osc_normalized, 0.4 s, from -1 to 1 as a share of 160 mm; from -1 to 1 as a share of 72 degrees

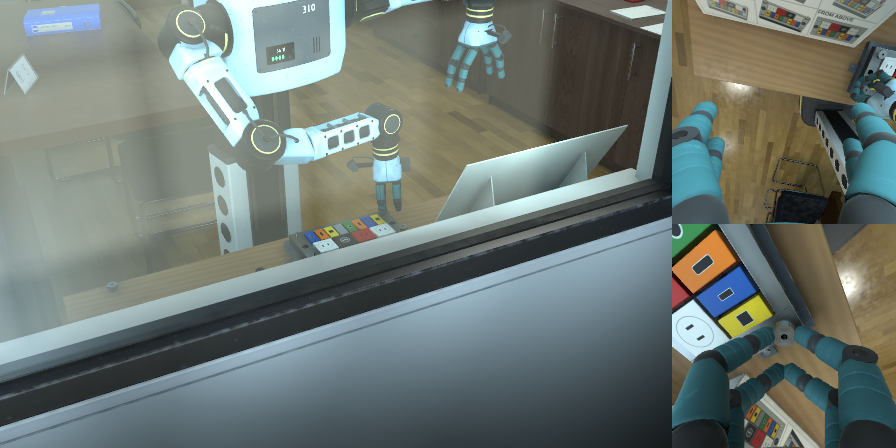R 291 136 62, 5 7 -100, -76 65 0, 14, tips 18 -15 131, 19 16 131, -19 6 127, -19 -5 127. L 322 361 337, 0 0 -100, 0 -100 0, 112, tips 19 66 131, 19 -66 131, -19 -66 131, -19 66 131. Base. Camera 1538 -896 966, -71 49 -51, 59 81 -3

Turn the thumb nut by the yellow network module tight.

[0.025, -0.058, 0.000, 0.000, 0.003, -0.443, 0.99, 0.000, 0.000, 0.000, 0.000, 0.000, 0.000, 0.000, 0.000, 0.000, 0.000, 0.000, 0.000, 0.000, 0.000, 0.000, 0.000, 0.000, 0.000, -1.00, 0.000, 0.000, 0.000, 0.000, 0.000, 0.000, 0.000, 0.000, 0.000, 0.000, 0.000, 0.000, 0.000, 0.000, 0.000]
